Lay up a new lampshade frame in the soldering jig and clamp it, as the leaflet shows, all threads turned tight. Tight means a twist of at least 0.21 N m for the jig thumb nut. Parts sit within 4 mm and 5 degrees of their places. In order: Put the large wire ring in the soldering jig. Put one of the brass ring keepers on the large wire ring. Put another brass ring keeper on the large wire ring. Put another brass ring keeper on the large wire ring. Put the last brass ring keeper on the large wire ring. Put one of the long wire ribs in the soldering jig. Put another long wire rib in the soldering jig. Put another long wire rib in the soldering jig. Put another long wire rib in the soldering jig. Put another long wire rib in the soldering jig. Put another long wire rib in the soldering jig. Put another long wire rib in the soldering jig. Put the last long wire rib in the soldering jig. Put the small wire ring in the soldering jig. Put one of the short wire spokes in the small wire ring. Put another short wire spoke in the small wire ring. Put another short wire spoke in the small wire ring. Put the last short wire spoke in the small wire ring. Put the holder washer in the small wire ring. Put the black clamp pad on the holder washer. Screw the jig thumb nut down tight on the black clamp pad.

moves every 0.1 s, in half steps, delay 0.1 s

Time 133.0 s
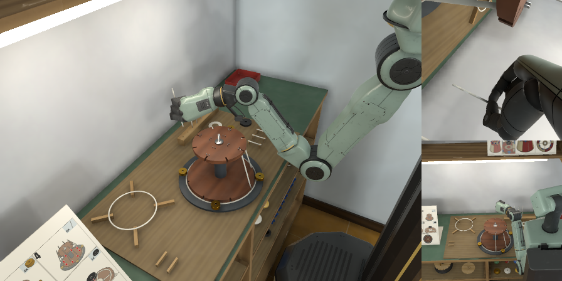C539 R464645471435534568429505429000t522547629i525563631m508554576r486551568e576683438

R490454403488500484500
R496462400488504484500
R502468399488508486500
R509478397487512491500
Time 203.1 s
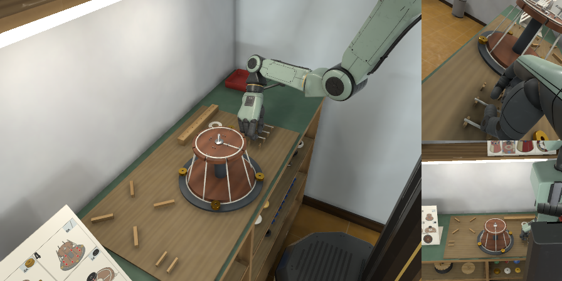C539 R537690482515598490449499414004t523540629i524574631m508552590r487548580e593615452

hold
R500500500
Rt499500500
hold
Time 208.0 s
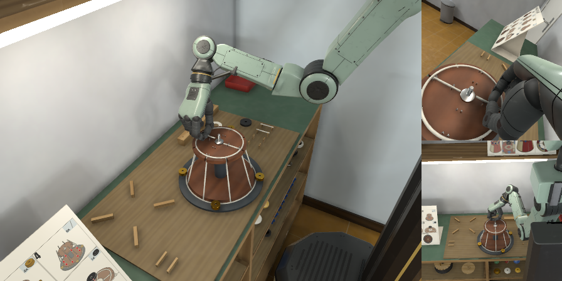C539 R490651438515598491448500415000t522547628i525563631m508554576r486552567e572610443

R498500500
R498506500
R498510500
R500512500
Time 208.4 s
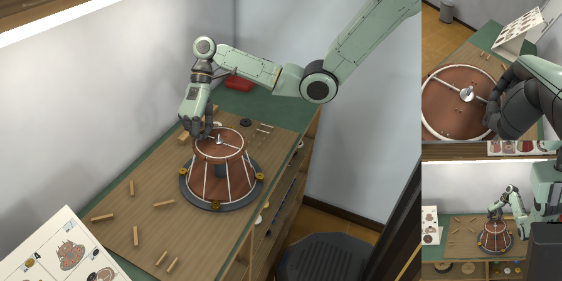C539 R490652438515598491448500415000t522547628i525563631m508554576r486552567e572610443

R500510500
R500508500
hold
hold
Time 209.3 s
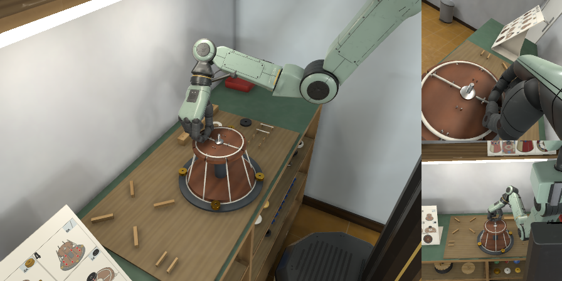C539 R490654439515598491448500415000t522546628i525563630m508554576r486552567e572610443

Rt500498500
Rt500494500i499506500m500500501r500500501
Rt500491501i499509500m500499506r500498505
Rt500490501m500499507r500499506
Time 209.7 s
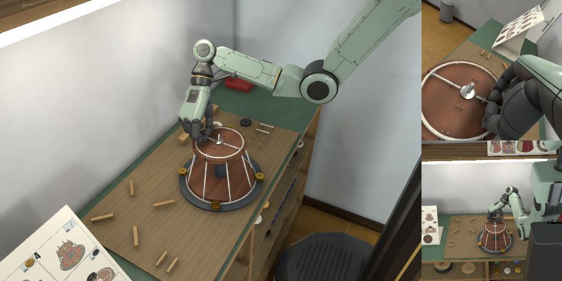C539 R490654439515598491448500415000t522542628i525567630m508554576r486552568e572610443

Rm500500507r500499506
Rt500495501m499500507r500499506
Rm499499506r500499505
Rm500499505r500498505
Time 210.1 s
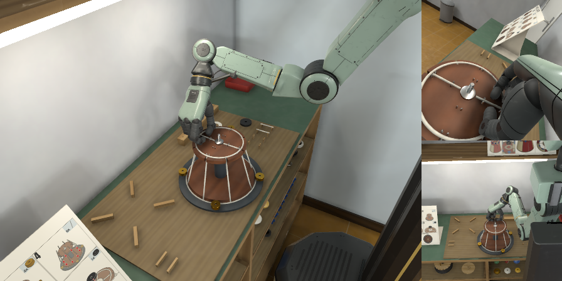C539 R490654439515598491448500415009t523535628i524573630m508553586r487550576e572610443

Rt500503500
Rt500504500
Rt500504500
Rt499500500i500499500
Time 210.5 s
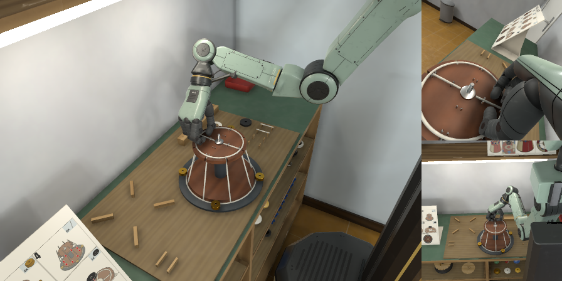C539 R490654439515598491448500415007t523537628i524573630m508552589r487548580e572610443

Rt500501499i500497499m500500499r500500499
Rt500502499i500496499m500500496r500500496
Rt500501499i500498499
R500488500t500501501i500502501m500500502r500500501
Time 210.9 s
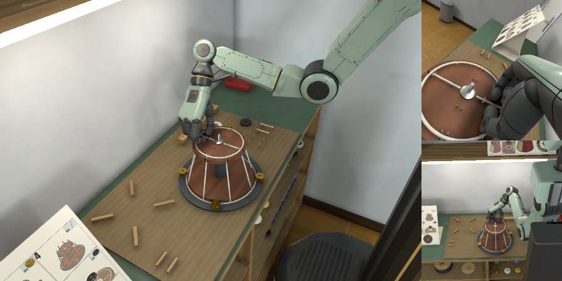C539 R490654439515598491448500415003t522539627i524570630m508553586r487548576e572610443

R500468502m500500503
R515460519500502502500
R539468550500508506500
R560482574500512506500r500500501
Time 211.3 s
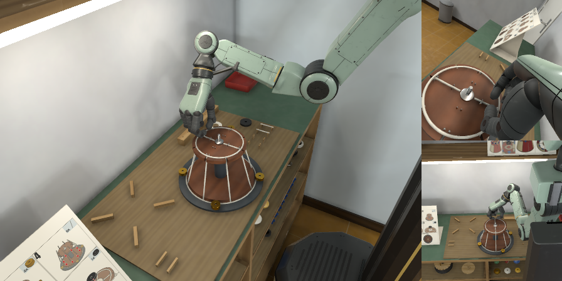C539 R493647443512599491446499416004t522539629i524573631m508552589r487548579e575611444

R568498584501514506500
R569512586501514504500
R566526585500512502500
R565536579502510500500
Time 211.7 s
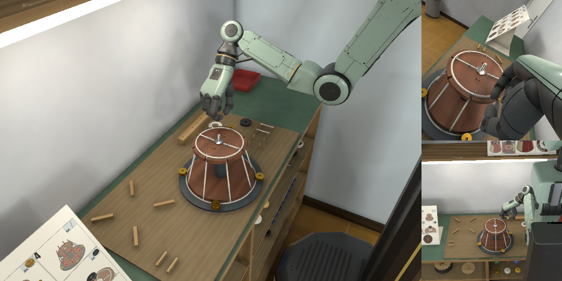C539 R508649462507599490438496422004t522539629i524573631m508552589r486548580e586615447

R563548573503508497500
R562558569501504496500
R563564563500498494500
R562570557500494494500
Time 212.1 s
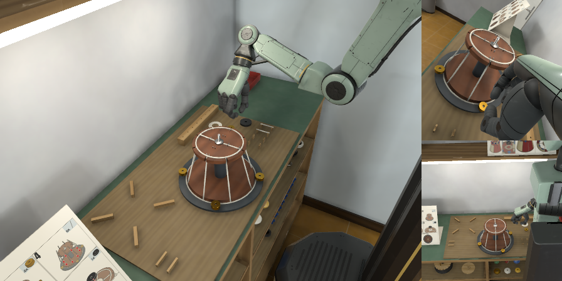C539 R521660477508599490435498424004t522539629i524573631m508552589r486548580e592616449

R562574551500490494500
R564574544500486494500
R566574541500482494500
R558568535501482496500
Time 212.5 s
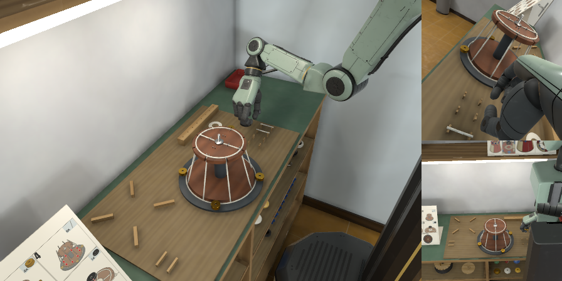C539 R535677487513599490443499418004t522539629i524573631m508552589r486548580e594615453

R541562525501486498500
R524554513501492498500
R509544504
R502530500
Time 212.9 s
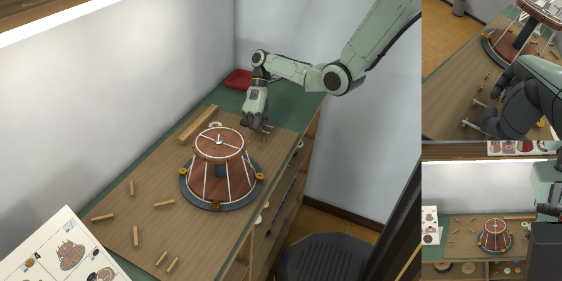C539 R542689490515598490449499414004t522539629i524573631m508552589r486548580e593614457

R500514498
hold
hold
hold
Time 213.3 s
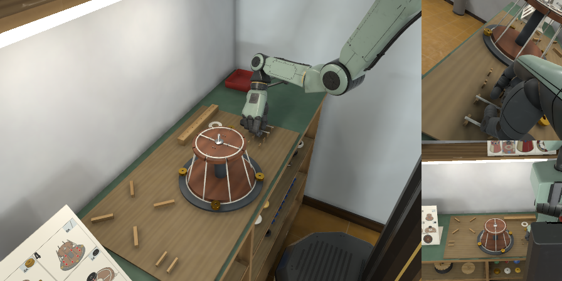C539 R542691490515598491449500414004t522539629i524573631m508552589r487548580e593614457

R500500500498500500500t500502500i500498500
Rt500505500i500495500
R502502500
R501502498t500504500i501495500
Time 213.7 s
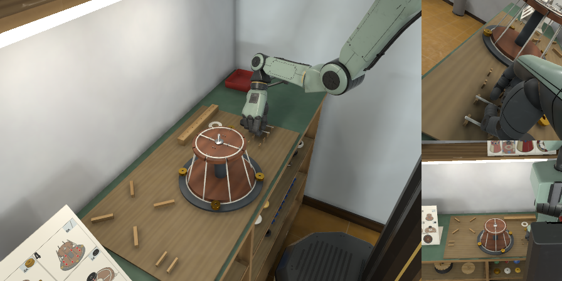C539 R542690490515598491449500414000t523543629i524569631m508552589r486548580e593614457

Rt500503500i501495500
Rt500503500i501495500
Rt500499499i500499499
Rt500501498i500499498m500500499r500500498
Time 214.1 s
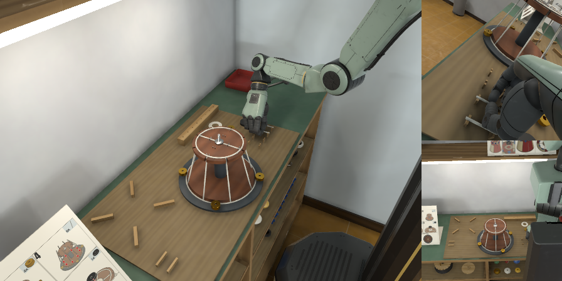C539 R542691490515598490449499414000t523545629i525564631m508552589r487548580e593614457

Rt500502498i500499498m500500496r500500496
Rt500503499i500498499
Rm500500496r500500496
R500496500i500499500m500500496r500501497
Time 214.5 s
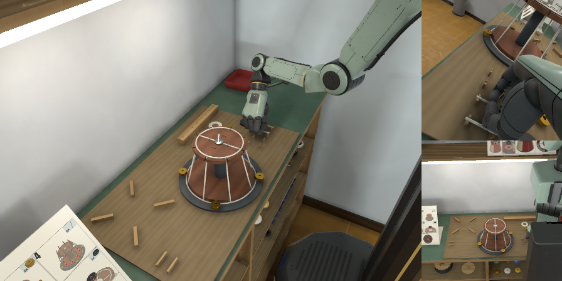C539 R542691490515598490449499414000t523545628i525563629m508553585r487548576e593614457

R500482500r500501497
R497464497500502500500t500503499i500498499m500500497r500501498
R488454486500512500500t500503499i500497499m500500497r500501497
R480452476500522500500t501504499
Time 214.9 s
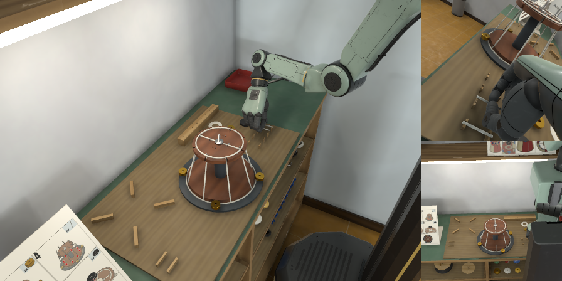C539 R541684489515598490445499416000t522546628i525563630m508553581r486550572e594615454

R473452467500530500500i501495498m500501497r500501497
R471450466500534500500t500505498m500501497r500501497
R469450465500536500500
R469450465498538500500i501495497m500500498r500501498
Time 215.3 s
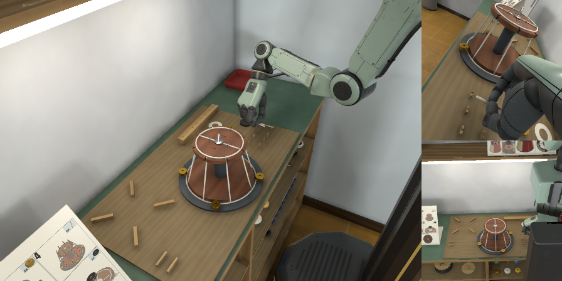C539 R534673482512598488427500432000t522546628i525563630m509554577r486551569e599618446

R470450464498538500500
R471452466498536500500
R471454466500536502500
R471456466500536502500
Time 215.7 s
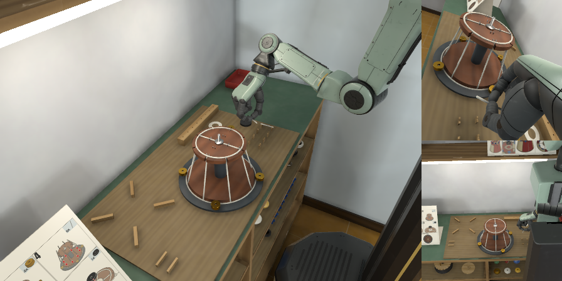C539 R528662474508599485411500455000t522546628i525563630m509554576r486551568e605620438

R473460466498536500500
R473462466498536500500
R473466466500536500500
R475470465500534500500
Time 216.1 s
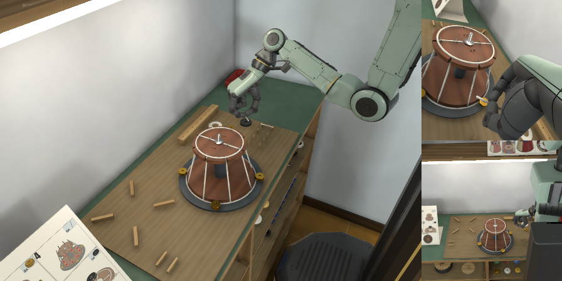C539 R521654466504598483402501481000t522546628i525563630m509554576r486551568e609621431

R474474463500534502500
R474478463500536502500
R474480463499536502500
R474482463499536502500
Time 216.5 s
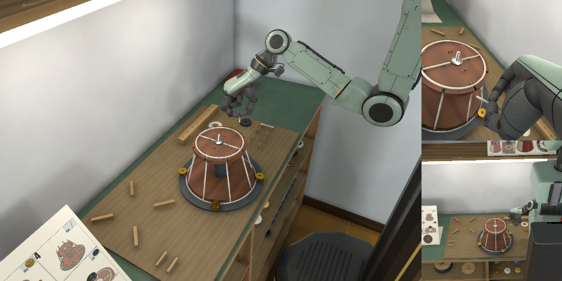C539 R515648458499598482400500508000t522546628i525563630m509554576r486551568e615621426

R476488461500536500500
R475490459500536500500
R475494459500534502500
R478496460500534502500
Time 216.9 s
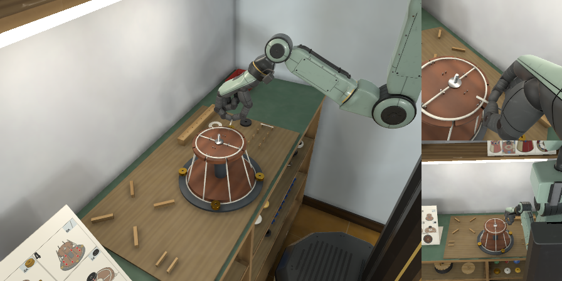C539 R510646450494598484406500535000t522546628i525563630m509554576r486551568e619621425

R481502466500530502500
R483510471500524502500
R490524484500514500500
R497532495
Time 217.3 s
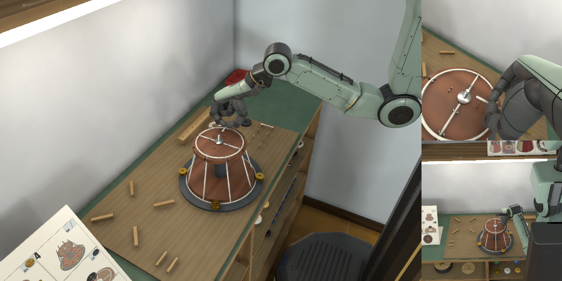C539 R506649443491599486414499551000t522546628i525563630m509554576r486551568e620621426

R500522500
hold
hold
R500504500
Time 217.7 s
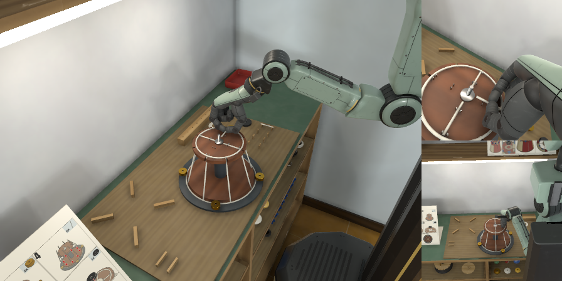C539 R506651443491599486414499551000t522546628i525563630m509554576r486551568e621621425

R500510500500502500500
R500512502
R502512501
Rt500504499
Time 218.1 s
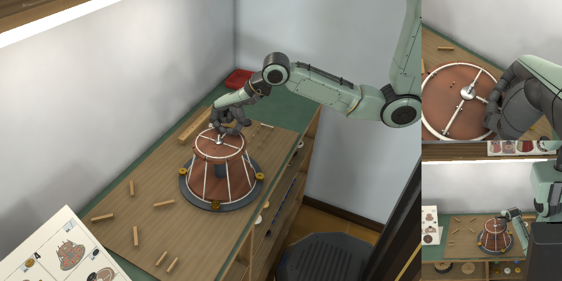C539 R506654444491599486414499552000t522546628i525563630m509554576r486551568e622621425

R500502500t500502500i500497498
Rm500500501r500500501
Rt500503499i501496497
Ri501495497
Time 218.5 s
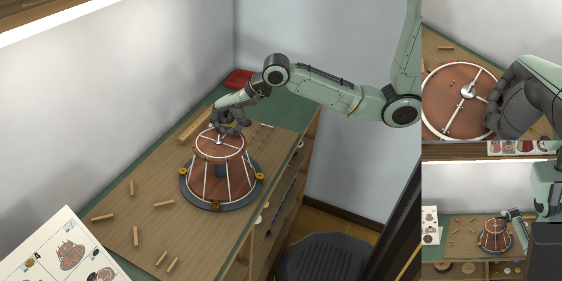C539 R506654444491599486414499552000t522546628i525563630m509554577r486552568e622621425

Rt500504499m500500499
Ri501494496r500500499
hold
hold
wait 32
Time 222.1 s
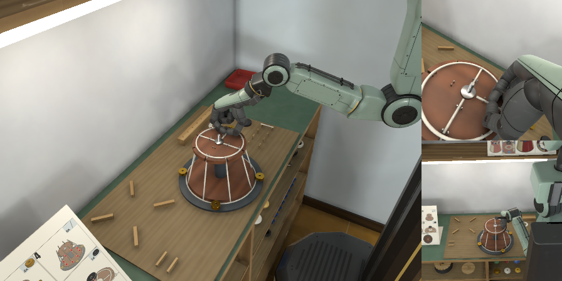C539 R506654444491599486414499552000t522546628i525563630m509554576r486551568e622621425

Ri501495497
Rt500501500i500498499
Rt500499500i500501500
hold
Rt500498500i500501500
Ri500502500
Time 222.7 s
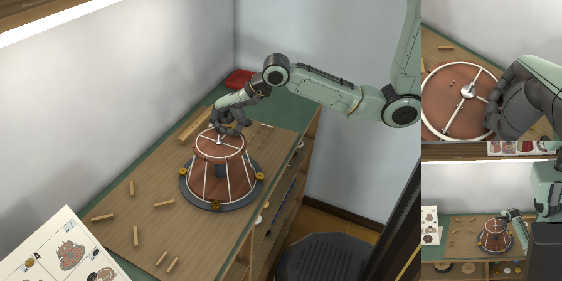C539 R506654444491599486414499552000t522546628i525564630m509554576r486551568e622621425

Rt500496500i499504500
Rt500491501i499510500m500499503r500499503
Rt500490501i498511500m500500507r500499506
Rt500491501i499510500m500500507r500499506
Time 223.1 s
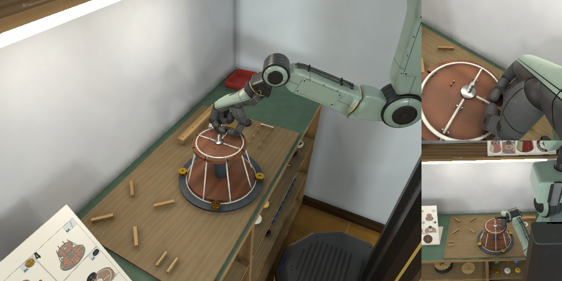C539 R506654444491599486414499552004t522539628i524572630m509553579r486551570e622621425

Rt500494501i500502500m499500507r500499507
R500500500t500501501i500498501m499499508r500498507
R500498500t500501500i500499500m499499506
R500482500t500504499i500497499m500500501r500499500
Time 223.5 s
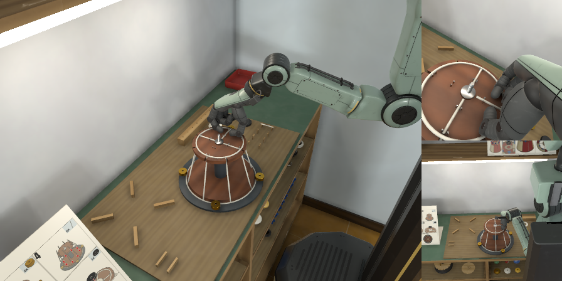C539 R506654444491599486414500552008t522536629i524575631m508552589r487548579e622621425

R501464504500498500500t501505498i501496498m500500496r500500496
R513464519500486500500i501495498
R528476536500474500500t500498501i500500501m500500503r500500503
R537488549500466500500r500500504
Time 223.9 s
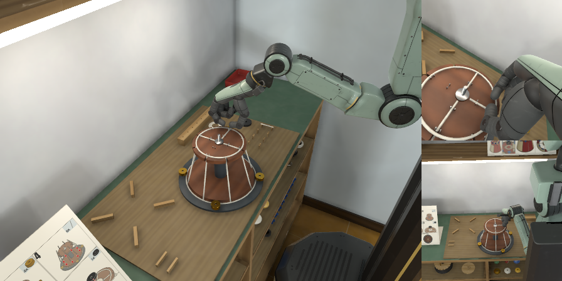C539 R509647448492599485410499543002t523540627i525571629m508552586r487548576e621621425

R540498552500464500500t500499501i500500501m500501503r500500503
R539504550500464500500t500500501i500501501m500501501r500500501
R537510551502464500500i500499500
R537516551501464498500t499501500i499501500
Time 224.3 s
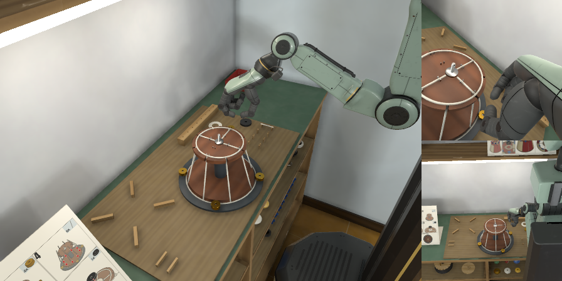C539 R518648459496599483401499516005t523538629i524573631m508553589r487548580e619621424

R537518551501464498500
R537524551501464498500i500501500
R539530550500464498500
R537534549500464498500
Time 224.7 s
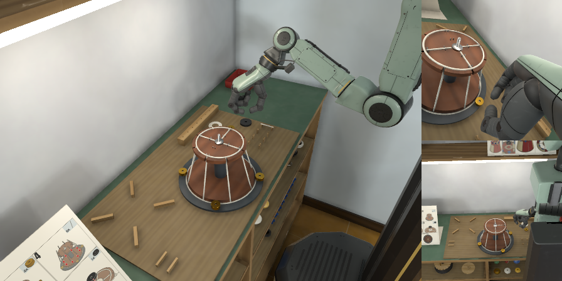C539 R527653470501599483401499489005t522539628i524573631m508553589r487548580e613621428

R536538547502464500500
R536544545501464498500
R533546541501464498500
R531548542501462498500
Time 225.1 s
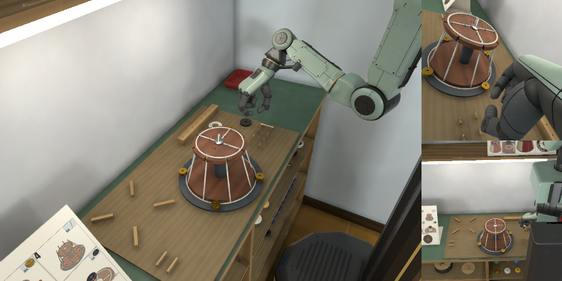C539 R535662480505599485408499462005t522539628i524573631m508553589r487548580e608620436

R530548540501464498500
R530546538502464500500
R530544536502464500500
R529542534502464500500
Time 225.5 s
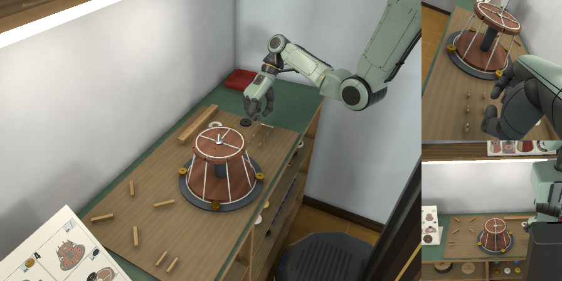C539 R542673488509599487422499438005t522539628i524573631m508553589r487548580e603618446

R527538533502464500500
R525534533502464500500
R524532531502466500500
R518536524501474498500
